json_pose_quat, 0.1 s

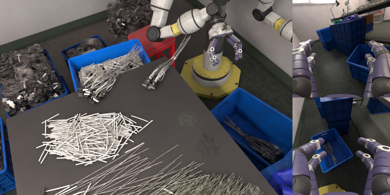R 554 99 750, 71 37 -59, 46 -89 -1, 127, tips 30 -76 235, 29 76 235, -29 77 235, -29 -77 235. L 465 717 594, 100 3 -7, 2 -97 -23, 202, tips 29 117 235, 29 -117 234, -29 -117 234, -29 117 234. Camera 1919 19 1966, -60 -23 -77, -25 96 -9
{"right": {"position": [0.554, 0.099, 0.750], "rotation": [0.110, -0.869, -0.207, -0.437], "gripper": 0.127, "thumb": [0.030, -0.076, 0.235], "index": [0.029, 0.076, 0.235], "middle": [-0.029, 0.077, 0.235], "ring": [-0.029, -0.077, 0.235]}, "left": {"position": [0.465, 0.717, 0.594], "rotation": [0.091, -0.726, 0.074, -0.677], "gripper": 0.202, "thumb": [0.029, 0.117, 0.235], "index": [0.029, -0.117, 0.234], "middle": [-0.029, -0.117, 0.234], "ring": [-0.029, 0.117, 0.234]}}

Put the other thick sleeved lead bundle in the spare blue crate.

{"right": {"position": [0.566, 0.067, 0.793], "rotation": [0.091, -0.876, -0.188, -0.434], "thumb": [0.030, -0.077, 0.235]}}
